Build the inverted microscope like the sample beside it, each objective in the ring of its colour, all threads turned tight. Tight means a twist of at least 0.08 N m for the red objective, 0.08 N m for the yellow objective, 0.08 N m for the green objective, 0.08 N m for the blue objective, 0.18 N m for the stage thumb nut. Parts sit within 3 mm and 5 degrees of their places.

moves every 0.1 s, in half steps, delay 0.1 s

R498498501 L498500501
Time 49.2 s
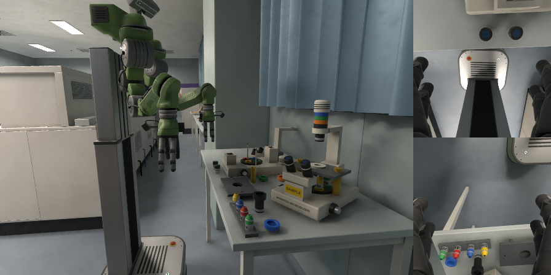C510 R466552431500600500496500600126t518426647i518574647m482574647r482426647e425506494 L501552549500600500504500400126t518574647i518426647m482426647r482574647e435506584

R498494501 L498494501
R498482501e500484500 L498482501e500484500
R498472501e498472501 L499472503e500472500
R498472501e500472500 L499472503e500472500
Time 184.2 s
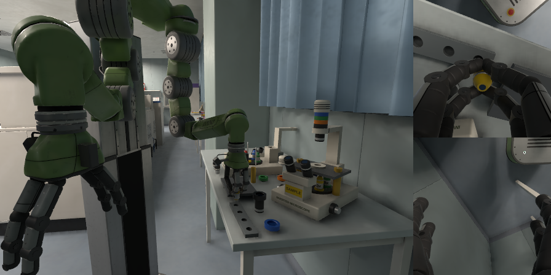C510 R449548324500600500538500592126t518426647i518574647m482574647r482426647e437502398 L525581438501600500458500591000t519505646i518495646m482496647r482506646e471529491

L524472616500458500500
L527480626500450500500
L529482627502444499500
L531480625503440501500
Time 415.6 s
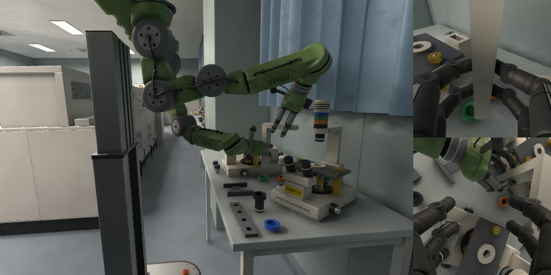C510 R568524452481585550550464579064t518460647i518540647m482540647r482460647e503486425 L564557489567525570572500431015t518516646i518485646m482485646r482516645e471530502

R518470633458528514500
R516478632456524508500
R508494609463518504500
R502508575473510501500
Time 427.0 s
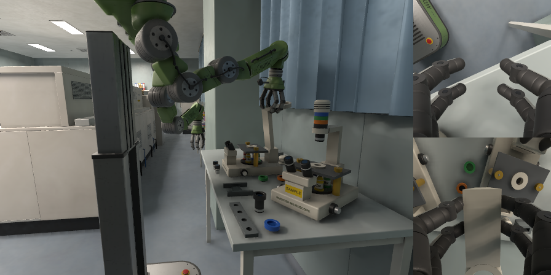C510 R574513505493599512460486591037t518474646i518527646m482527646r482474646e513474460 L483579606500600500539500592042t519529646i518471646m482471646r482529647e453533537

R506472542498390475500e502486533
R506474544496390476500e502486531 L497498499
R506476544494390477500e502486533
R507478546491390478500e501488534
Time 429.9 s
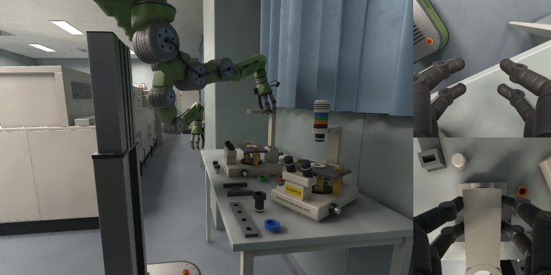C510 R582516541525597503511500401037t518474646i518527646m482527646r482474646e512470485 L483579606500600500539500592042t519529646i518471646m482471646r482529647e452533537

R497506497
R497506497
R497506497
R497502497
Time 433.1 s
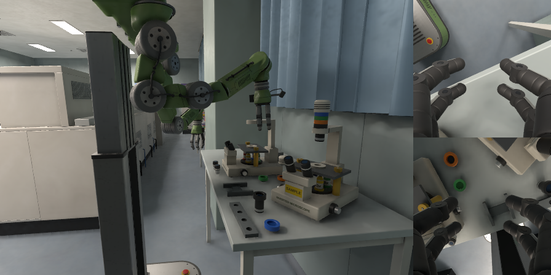C510 R560528477511599502473505404057t518463647i518537646m482536647r482464646e490496445 L483578606500600500539500592042t519529646i518471646m482471646r482529647e453533537

R468572384499526511500e458546457 Le500496500
R468580390497526509500e456544462 Le500496500
R468586397498524507500
R467594401498522507500
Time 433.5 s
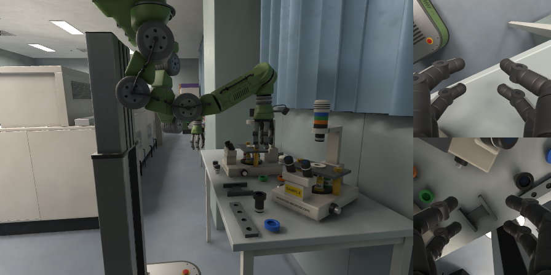C510 R553545450503600501452502412057t518463647i518537646m482536647r482464646e481507435 L483578606500600500539500592042t519529646i518471646m482471646r482529647e453532537

R467598408499522504500
R469602418499518503500
R472598429499514503500
R482580451498510501500
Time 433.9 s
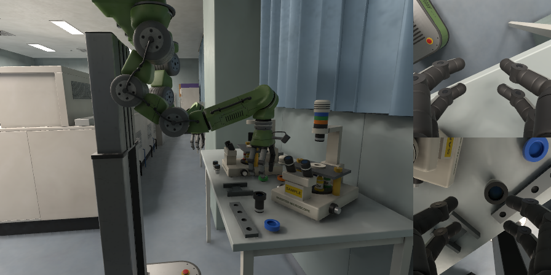C510 R547566432500600501441501420057t518463647i518537646m482536647r482464646e472518430 L483578606500600500539500592042t519529646i518471646m482471646r482529647e453532537

R489556474
R494530489499502498500
hold
hold
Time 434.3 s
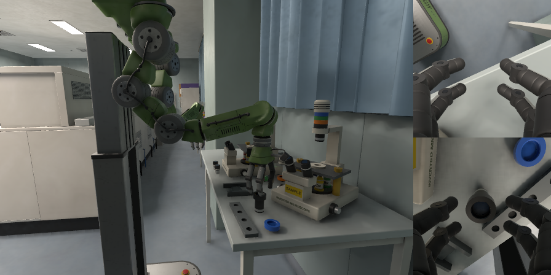C510 R545576427500600500438500422057t518463647i518537646m482536647r482464646e468523429 L483578606500600500539500592042t519529646i518471646m482471646r482529647e453532537

hold
hold
hold
R498500501
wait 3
R497512503t500505500i500495500m500495500r500505500
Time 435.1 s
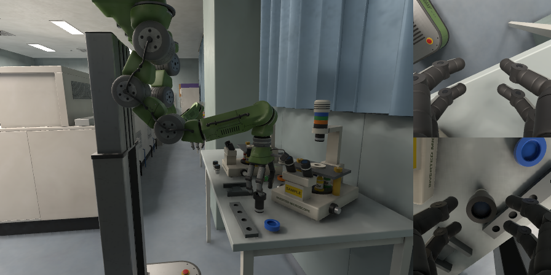C510 R545576427500600500438500422057t518463647i518537646m482536647r482464646e468523429 L483578606500600500539500592042t519529646i518471646m482471646r482529647e453532537

R494524506
R493530504t500505500i500495500m500495500
R496526501500500500500t500505500i500495500m500495500r500505500
R497516499t500505500i500495500m500495500
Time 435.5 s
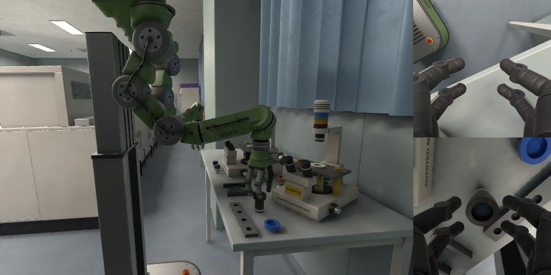C510 R544580428500600500438500422048t518468647i518532646m482532647r482468646e467525430 L483578606500600500539500592042t519529646i518471646m482471646r482529647e453532537

R497506499t500505500i500495500m500495500r500504500
Rt500505500i500495500m500495500r500504500
Rt500505500i500495500m500495500r500504500
Rt500505500i500495500m500495500r500504500
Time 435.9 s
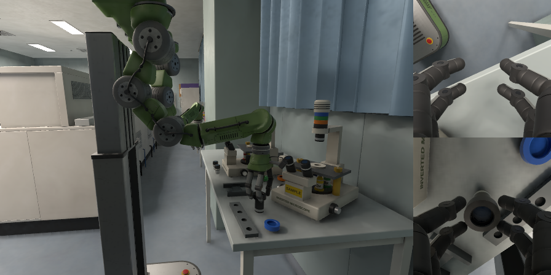C510 R544583428500600500438500422038t518473647i518527646m482527647r482472646e467526430 L483578606500600500539500592042t519529646i518471646m482471646r482529647e453532537

Rt500505500i500495500m500495500r500504500
Rt500499500i500501500m500495500r500504500
Rt500499500i500501500m500501500r500504500
Rt500504499i500495499m500495499
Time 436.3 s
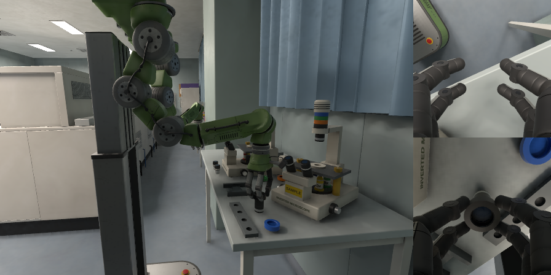C510 R544583428500600500438500422030t519478647i518524647m482522647r482476646e467526430 L483578606500600500539500592042t519529646i518471646m482471646r482529647e453532537

Rt500513496i500485495m500486495r500512496
Rt500516495i500479493m500480493r500517494
Rm500481493
Rr500516494
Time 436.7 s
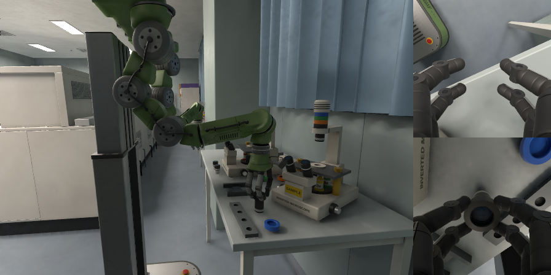C510 R544583428500600500438500422026t519480646i518521646m482520646r482479646e467526430 L483578606500600500539500592042t519529646i518471646m482471646r482529647e453532537

Rt499514495m500482493
Ri500481494m500481493r500516494
Ri500481493m500481492r500517494
Rt499515494i500480493m500480492
R498496501i500480492r500518493
R499474504t499516494i500479492m500479492
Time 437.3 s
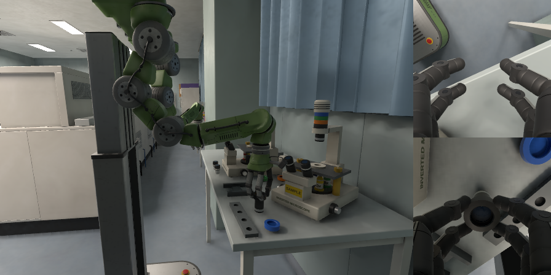C510 R544583428500600500438500422025t519480646i518521646m482519646r482480646e467526430 L483578606500600500539500592042t519529646i518471646m482471646r482529647e453532537

R501446515500498500500r500519493
R507424546500492500500t499517493i500477491m500477490r500520492
R511414578500486500500t499518492i500476490m500476489r500522491
R514414599500482500500
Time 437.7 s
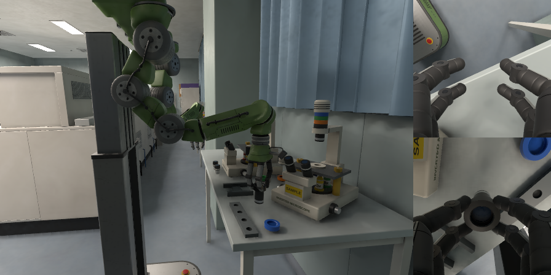C510 R545573432500600500439500420025t519480646i518521646m482519646r482480645e468523430 L483578606500600500539500592042t519529646i518471646m482471646r482529647e453532537

R514420607500480500500
R515422611500478500500t499518493
R513422611502476499500
R513422609502474499500
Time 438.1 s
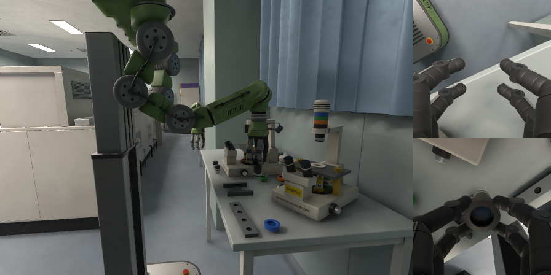C510 R548558452501600499450500414024t519480646i518521646m482519646r482480645e476514435 L483578606500600500539500592042t519529646i518471646m482471646r482529647e453532537

R512420608502472499500
R512418608502472499500
R512418608502472499500
R510420608502472499500
